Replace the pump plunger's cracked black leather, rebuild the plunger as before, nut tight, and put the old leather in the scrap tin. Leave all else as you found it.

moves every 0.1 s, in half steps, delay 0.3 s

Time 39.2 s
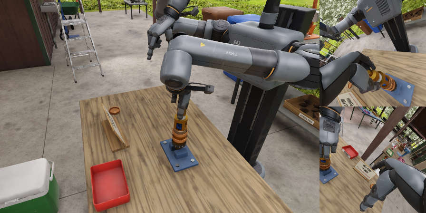C535 R499572444500600500416500445071t517487622i529605624m506544575r487540567e507564536 L519600387498600502459501409039t517481624i526425624m506425625r487460567e592557376

L502498499498556499500t500499500m500501500e458432586
L501494496498546501500t500494500i500504501m500506500e465446578
L499494498498534501500e476468560
L501498498498520499500t500494500i500504500m500506500
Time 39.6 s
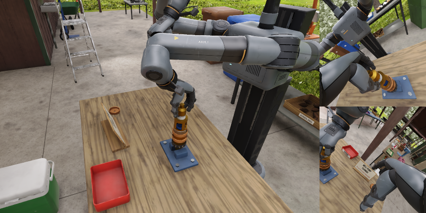C535 R499572444500600500416500445071t517487622i529605624m506544575r487540567e507564536 L519601388499600502420501439039t517481624i526425624m506425625r487460567e582547391

Lt500498500i500504500m500502500
Lt501487497i499508498m500507498r500500499
Lt502473491i499515496m500513495r500500497
L500500500t503471489i499514495m500514494
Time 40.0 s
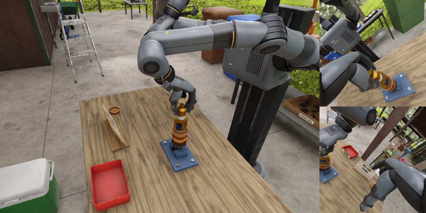C535 R499572444500600500416500445071t517487622i529605624m506544575r487540567e507564536 L519600387499600501412500453028t517475624i526430625m506432625r487460567e579543399

L500498500500494500500t503477492i499511497m500510496r500500497
L502498501500484500500t503478493m500510496r500500497
L502500501500458500500t503479493r500500497e517504467
L502500499500426500500t503481494i499510498m500509497r500500497e540506434
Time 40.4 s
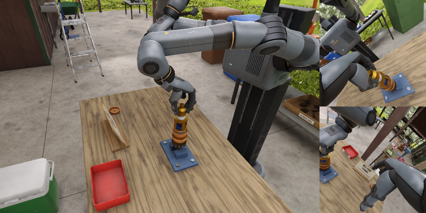C535 R499572444500600500416500445071t517487622i529605624m506544575r487540567e507564536 L519600387499600501412500453022t516472623i525433624m506434624r487459564e578543399

L502500499500406500500t502482495i499509498m500508497r500500497e563506413
L502500499500400500500t502484496m500507498e581508408
L502500499502398501500t502487496i499507498m500506498r500499497e593514407
L502500501502398501500t502489497i500506498m500505498e602520413
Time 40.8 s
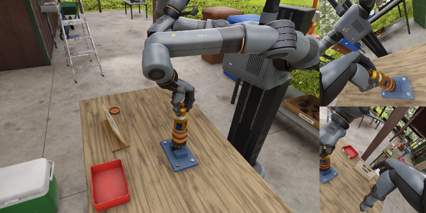C535 R499572444500600500416500445071t517487622i529605624m506544575r487540567e507564536 L519600387499600500444500417022t517472623i525433624m506434624r487459560e586544387

L500500500499398502500t502490498i500505499m500504499e607522425
L501500498499398502500t502489498i500506499m500505499r500499499
L501500498499398502500t502483495i499509498m500508497
L500500500499400502500t502483495i499511498
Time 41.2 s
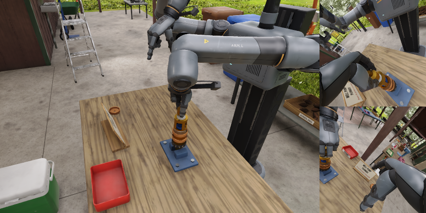C535 R499572444500600500416500445071t517487622i529605624m506544575r487540567e507564536 L519600387500600500516500401023t517473623i525432624m506434624r487458557e606547369

L500500500499404502500t502485496i499510498m500508497r500499500e574450503
L500498500501410502500t502487497i499508498m500506498
L500498500502416501500t501489497i499506498m500505498
L499498502502420501500t501491498m500504499e521442528
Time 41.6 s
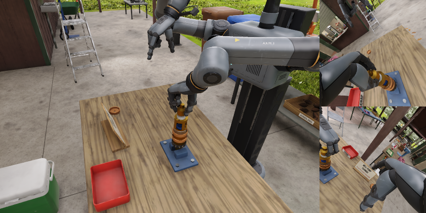C535 R499572444500600500416500445071t517487622i529605624m506544575r487540567e507564536 L519600387500600500572500431022t517472623i525432625m506434624r486458557e621543365

L499498502499424502500t501492498i500506499
L499498502500424500500t501491498e500464523
L499500502500420500500t501490497e491498502
L498498501499418502500
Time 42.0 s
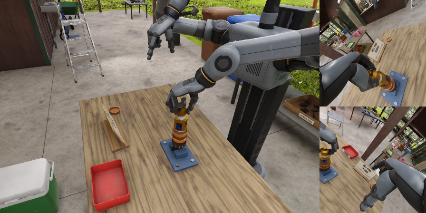C535 R499572444500600500416500445071t517487622i529605624m506544575r487540567e507564536 L519600387499600500600501492023t517473623i525432625m506434625r486457557e630529371

L498498501499410502500t501492498i500505498
L498498501500402500500i500506498
L498498501500398500500t500491498e428474543
L498496501500404500500t501487497i499508499m500506498
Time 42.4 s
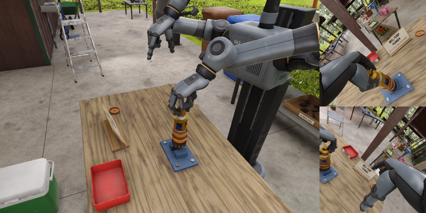C535 R499572443500600500416500445071t517487622i529605624m506544575r487540567e507564536 L519600387499600500586500551023t517473623i525432625m506434625r486457557e625527373

L499496502500430500500t501484496i499509498m500507497
L500496500500460500500
L500492500500484500500t502485496
L500488500t502487497i499508498m500506498
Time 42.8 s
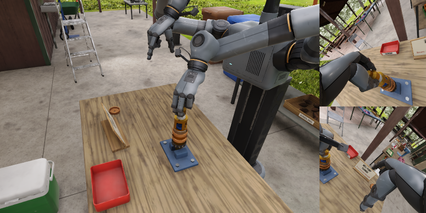C535 R499572444500600500416500445071t517487622i529605624m506544575r487540567e507564536 L519600388499600500541500591023t517473623i525432625m506434625r486457557e614523380

Lt502488497i499507498m500505498
Lt502489498i500506499
L500498500t501490498m500504499
hold
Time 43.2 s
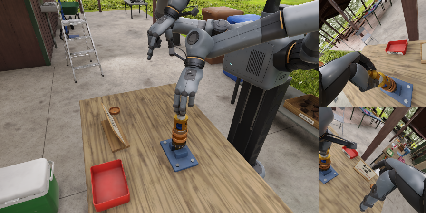C535 R499572444500600500416500445071t517487622i529605624m506544575r487540567e507564536 L519598388499600500531500595023t517473623i525433625m506434624r486457557e610522383

Lt501491498i500505499
Lt501493499i500504499m500503499
L500492500t501490498i500506499m500504499
L498478499t502488497i499507498m500505498e504490507
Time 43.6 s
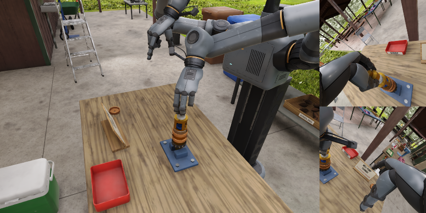C535 R499572444500600500416500445071t517487622i529605624m506544575r487540567e507564536 L519598387499600500531500595023t517473624i525432625m506434625r486457557e610522383

L498468491500504500500
L497464479500512500500t501490497i500506498
L494472461500522500500
L492484444500530500500t501488497i499507498m500505498
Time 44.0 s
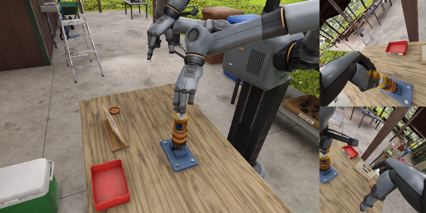C535 R499572444500600500416500445071t517487622i529605624m506544575r487540567e507564536 L519594387499600500532500595023t517473624i525432625m506434625r486457557e611521383

L490498435500534500500t502482495i499510497m500507497
L490504435500536500500t502477493i499512497m500510496
L492512444500538500500t503477493
L494524453499538502500e525522478
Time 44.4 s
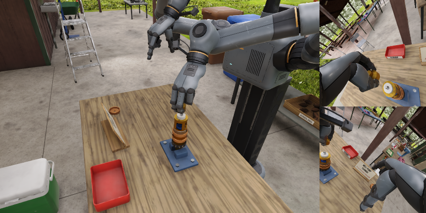C535 R499572444500600500416500445071t517487622i529605624m506544575r487540567e507564536 L517591376499600500550500586023t517473623i525433624m506434624r486457557e618524378

L496536462499538502500t503478493
L496546468500536500500t503480494m500509497
L495554472500536500500t502482495i499511497m500508497
L496560476499538502500t502483495i499510497
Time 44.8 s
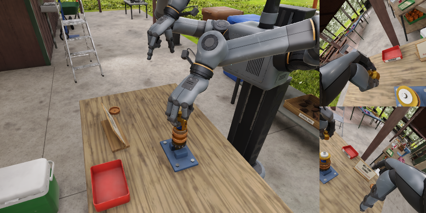C535 R499572444500600500416500445071t517487622i529605624m506544575r487540567e507565536 L515596365499600500573500569022t517472623i525432625m506435624r486457557e623529373

L498560477499538502500t502484495m500507497
L499560479502536501500t502485496i499509498m500507498e498528485
L499562479502536501500e493526488
L497562479499538502500t502484496e489528489
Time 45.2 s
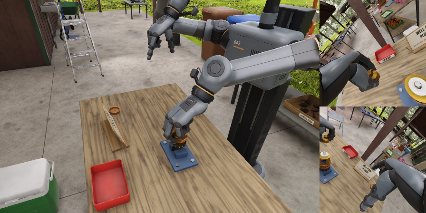C535 R499572443500600500416500445071t517487622i529605624m506544575r487540567e507564536 L514608360499600500589501546022t517472623i525433625m506435624r486457557e624536368

L497562479499538502500
L498562477500536500500t502486496m500506497
L498566477500536500500t502487497i499508498m500506498
L498570477500536500500t502489497m500505498
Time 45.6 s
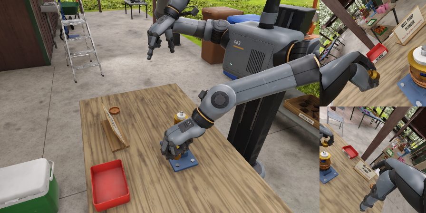C535 R499572444500600500416500445071t517487622i529605624m506544575r487540567e507564536 L513622355499600501598501520022t517472623i525432625m506434625r486457557e622542365

L499576481498534499500t501489497i499507498
L498578485498526501500
L498570491499516502500t501488497
L501558496500508500500t502485496i499508498m500506498e483532502
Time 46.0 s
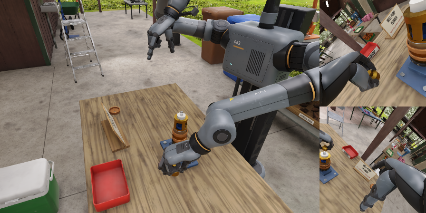C535 R499572444500600500416500445071t517487622i529605624m506544575r487540567e507564536 L512637350499600501600501494023t517473623i525432625m506434625r486457557e618555362

L502540501t502483495i499509497m500507497e485518502
L499522502
L501510498t501492498i500505499m500504499
L502502501t500501500i500500501m500500501
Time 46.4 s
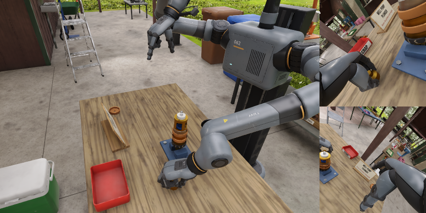C535 R499572443500600500416500445071t517487622i529605624m506544575r487540567e507564536 L512650349499600501599501486022t517473623i525433625m506435624r486457557e614564362

Li500499500m500499500
Lt500502500i500498500m500498500
Lt500502500i500498500m500497500
Lt500503500i500497500m500497500
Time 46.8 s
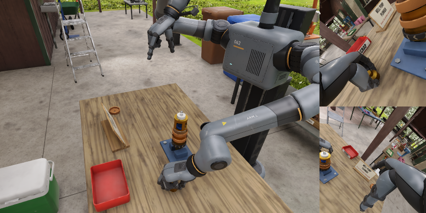C535 R499572444500600500416500445071t517487622i529605624m506544575r487540567e507564536 L512651349499600501599502487025t517475623i525432625m506434625r486457557e614565362

L500500500t500508500i501492500m500491500r500501504
Li501493500r500501505
Lr500501505
Lr500501505
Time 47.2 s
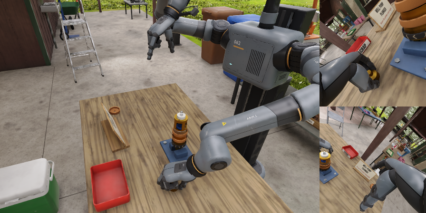C535 R499572444500600500416500445071t517487622i529605624m506544575r487540567e507564536 L512652349499600501599501487033t517478623i526428625m506429625r486457557e614565362

Lm500499500r500501504
L500490500t500504500i500496500m500496500r500501504
L500476500t500509500i501491500m500491500
L500458500t500509500
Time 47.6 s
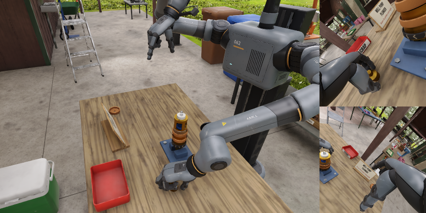C535 R499572444500600500416500445071t517487622i529605624m506544575r487540567e507564536 L512652349499600501599501487043t517483623i526423625m506423625r487459564e614565362

L501440502500496500500m500494500
L507428512500490500500
L516426527498478499500e528422510
L523428539500470500500e531412517
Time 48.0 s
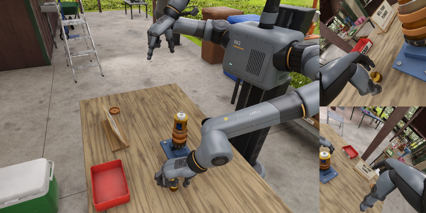C535 R499572443500600500416500445071t517487622i529605624m506544575r487540567e507564536 L512643349499600501599501488060t517492623i527414625m506415625r487459566e617561362

L527432547500464500500e534418519
L528438549501462498500
L526442550502462501500
L525444546502460501500
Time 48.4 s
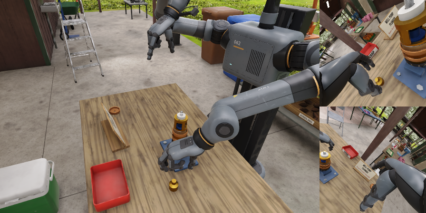C535 R499572444500600500416500445071t517487622i529605624m506544575r487540567e507564536 L517628356499600500600501508062t517492623i527414625m506414625r487459566e623544365

L525442546500460500500
L525442546501462498500
L525444546501464498500
L521456539501470498500e509474513
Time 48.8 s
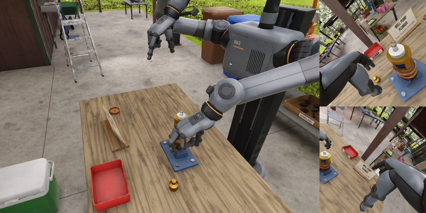C535 R499572443500600500416500445071t517487622i529605624m506544575r487540567e507564536 L523616367499600500593501536062t517492623i527414625m506414625r487459566e632537366

L514470526500480500500e503478511
L507484512500488500500
L503494505
hold
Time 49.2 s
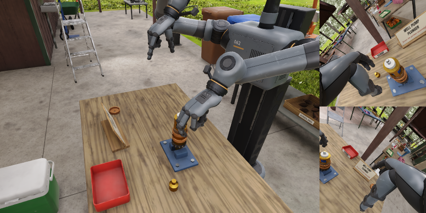C535 R499572444500600500416500445071t517487622i529605624m506544575r487540567e507564536 L528606375499600500583501555062t517492623i527414625m506414625r487459566e634532369

L500500500
hold
L497500503
L491504512
L481510524502500499500
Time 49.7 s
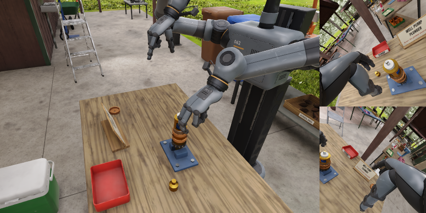C535 R499572444500600500416500445071t517487622i529605624m506544575r487540567e507564536 L528606375499600500582501557062t517492623i527414625m506414625r487459566e634532369

L474512535
L471512540t500493500i500505500m500506500
L474508536t500487500i499510500m500511500
L480504530t500487500i499511500m500512500
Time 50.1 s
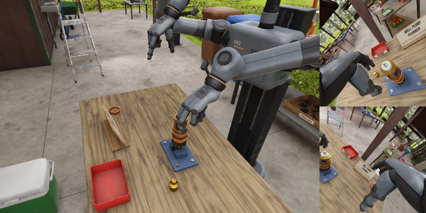C535 R499572444500600500416500445071t517487622i529605624m506544575r487540567e507564536 L525607379500600501582499557062t517492623i527414625m506414625r487459566e629531370

L484502523t500499500i500503500m500503500e476492512
L490500514t501489498i500506499m500505498r500500499
L495498509t504469492i499515497m500513496r500500497
Lt506453481i498524493m500522491
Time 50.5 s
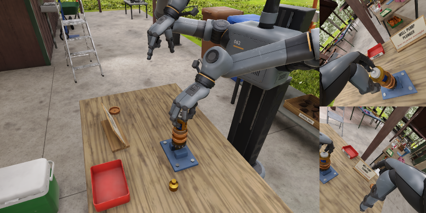C535 R499572444500600500416500445071t517487622i529605624m506544575r487540567e507564536 L520609386500600501582499557042t516482624i526423625m506425625r487459566e622531372

Lt506453479i498525493m500522491r500500497
Lt506452478i498527492m500525490r500500497
Lt505458483i498524494m500522492
Lt505465488i498520496m500519494r500500497
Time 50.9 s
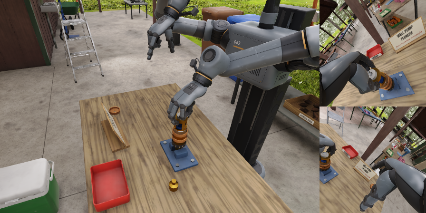C535 R499572444500600500416500445071t517487622i529605624m506544575r487540567e507564536 L519609387500600501582499557037t516479623i526425624m506426624r487459564e621530372

Lt504471491i499515497m500515496r500500497
Lt504478495i499511498m500511498
Lt503486498i499508499m500508499r500499497
L500498500t502493499i500505499m500505499
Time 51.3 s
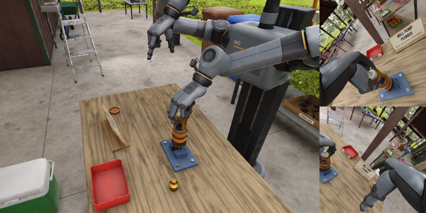C535 R499572444500600500416500445071t517487622i529605624m506544575r487540567e507564536 L519608387500600501582499557037t515479623i526425625m506426624r487459560e621530372

L500490500t501494499i500503499m500503499
L500476500t501491498i500505499m500505498r500499499
L500454500t501485497i499508499m500507498r500499500
L499436502t502476494i499512498m500511497
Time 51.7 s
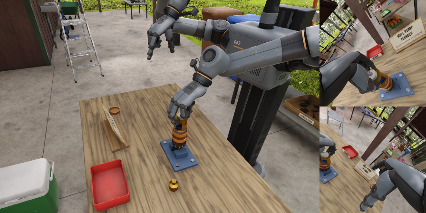C535 R499572444500600500416500445071t517487622i529605624m506544575r487540567e507564536 L519608387500600501582499557039t517481624i526424625m506426625r487458557e622530372

L499426502t503464488i499518496m500517494r500500501
L501424498t505458484i498521495m500520493e517476513
L508432492t505458484i498522494m500521492
L519442484t505461486i498521495m500520493r500500499
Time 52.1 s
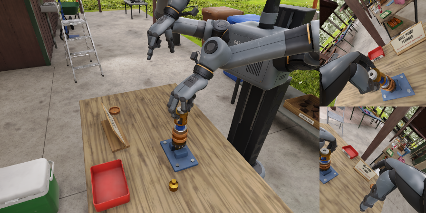C535 R499572444500600500416500445071t517487622i529605624m506544575r487540567e507564536 L519598387500600501582499557038t516481623i526425625m506426624r486457557e625527374

L539462463500502500500t504465488i499518496m500518494
R502500499t500503501i499492502 L557484443500504500500t504470491i499515497m500515495
R505510491498502499500t500508502i499487502 L565516435500504500500t503475494i499512498m500512497
R508524479497504497500t500512502i499485501 L563544436500504500500t503479495i499510498m500510497e569534481
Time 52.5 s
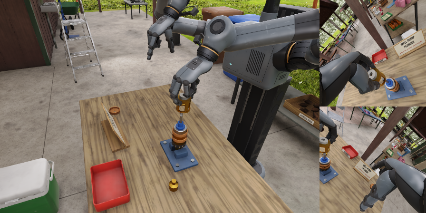C535 R499572444500600500416500445071t517487622i529605624m506544575r487540567e507564536 L522585385500600501582500557037t516480623i526425625m506426624r486458557e632525374

R512546462493508494500t500510501i500496500 L554568446500506500500t502482496i499509498m500509497
R514564448490510491500t500505500i500497500 L544582458501506498500t502484497i499508499m500508498
R519578437486512490500t500503500i500498500 L538592465501504498500t502483496i499509498m500509497
R522582431486514490500t500503500i500497500 L535594468500504500500t503475494i499513498m500513496
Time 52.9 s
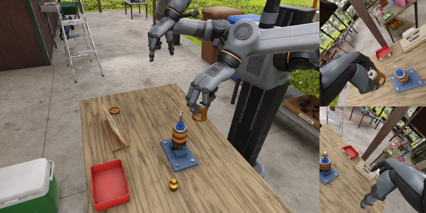C535 R500575442501600499416500446058t517494624i528593625m506544575r487540567e507566535 L533588373499600501584500555038t516480623i526425625m506426625r486458556e644530370

R522584431486516490500t500501500i500501500 L533592469500504500500t503470491i499515497m500515495
R522584431484514490500t500512500i499489500m500500499r500500499 L530590473500504500500t504466489i499517496m500517494
R522586431484514490500t500501500i500499500m500499500r500499500e505554458 L527586476500504500500e511538489
R522584433484514491500t500508500i500492500m500500499r500500499e508556455 L524582480t504468490e509538488
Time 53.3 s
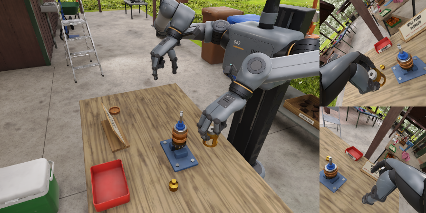C535 R505593426508599489410502455049t517501624i527589625m506544575r487540567e506575524 L543610364500600501586499551038t516480623i526425625m506426624r486458556e653541366

R521580435484514491500t500496500i501505500m500500501r500500501 L519578482500502500500t503469491i499516497m500516495
R520572441485512494500 L513570489t503471492i499514497m500515495
R513552458489510495500 L507554496t503474493i499513497m500513496
R509532475492506498500 L502536499t502477495i499511498m500512497
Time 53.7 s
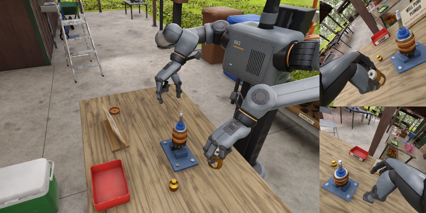C535 R509611411513596477407504465040t517507624i527584625m506544574r487540566e507586515 L548628358500600501587499549037t516480623i526425625m506426624r486458556e654548363

R505514491 L501516502t502479495m500511497
R502504499 Li499510498
R502498501500500500500 Lt502480495i499509498m500510497
L500498500t502478495i499510498m500511497
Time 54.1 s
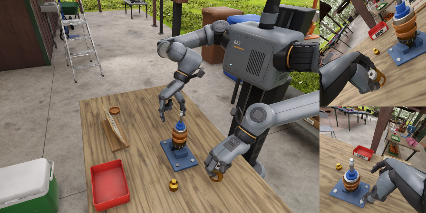C535 R512621402515594469405505470047t517503624i527588625m506544575r487540567e509591511 L549640357500600501587499549038t516480623i526425625m506426624r486458556e652551362

Lt503475494i499513498m500513496
Lt503471492i499515497m500515495
R501502496
R505504489
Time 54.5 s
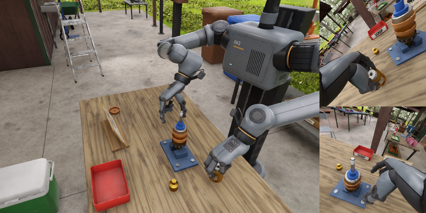C535 R512621402514594469405505470047t517503624i527588625m506544575r487540567e509591511 L549640357500600501587499549038t516480623i526425625m506426625r486458556e652551362

R511510474 Lt503472492i499514497
R515514460500502500500
R518514455t500502499i500497499 Lt503474493i499513498m500514496
R517510459
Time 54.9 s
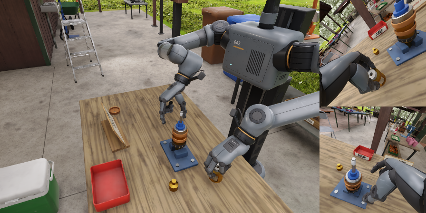C535 R513622401514594469405505470047t517503624i527588625m506544575r487540567e509591509 L549640357500600501587499549038t516480623i526425625m506426624r486458556e652551362

R515504469t500503500i500497500
R510500478t500505500i500494500 Lt502476494i499512497m500513496
R508500486e509506484 Lt502477494i499511497m500512496
Lt502478495i499511498m500511496
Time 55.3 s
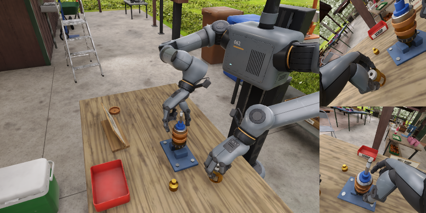C535 R516625392514594469404505471044t517505623i527586625m506544575r487540567e511591501 L549640357500600501587499549038t516480623i526425625m506426625r486458556e652551362

Rt500503500i500499500
Ri500500501 Lt502475494i499512498m500513496
Rt500503500i500500501
Rt500503500
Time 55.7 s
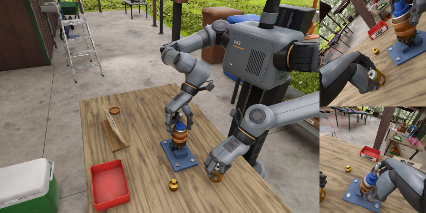C535 R518625389514594469404505471037t517509624i527581625m506544575r487540567e513592497 L549640357500600501587499549038t516480623i526425625m506426624r486458556e652551362

Rt499504500i500501499
Rt500504500i500495499m500500499r500500499
Rt501515499i499484498m500500497r500500497 L500498500
Rt502526496i498474495
Rt502528494i498473494m500500497r500500497 Lt503476494m500512496
Rt503530493i498472493m500500497r500500497
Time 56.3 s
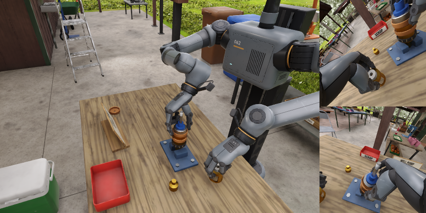C535 R518625389514594469404505471033t517513624i527580625m506544574r487540566e513592497 L549640357500600501587499549038t516480623i526425625m506426624r486458556e652551362

Rt503530493i498471493m500500497r500500497
Rm500500497r500500497
Rm500500497r500500497
R499494502
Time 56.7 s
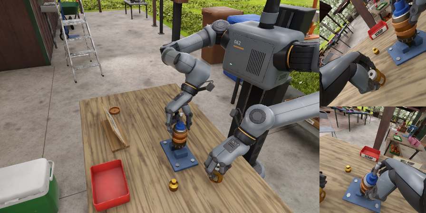C535 R518625389514594469404505471031t516514624i526579625m506544570r487540562e513592497 L549640357500600501587499549038t516480623i526425625m506426624r486458556e652551362

R499484502t504530493m500500497r500501497
R499464502
R499438502t506530493m500500497
R501422502t507530493r500501499
